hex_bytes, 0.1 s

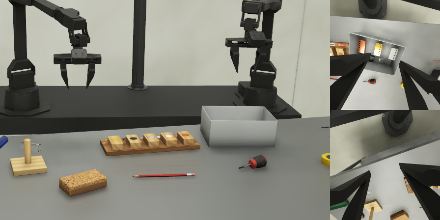R -262 503 1727, 0 100 2, 98 0 21, 56. L 290 435 1777, 0 100 -1, 99 0 11, 56. Camera 1508, 1 31 95, 100 -5 0

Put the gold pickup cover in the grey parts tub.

done
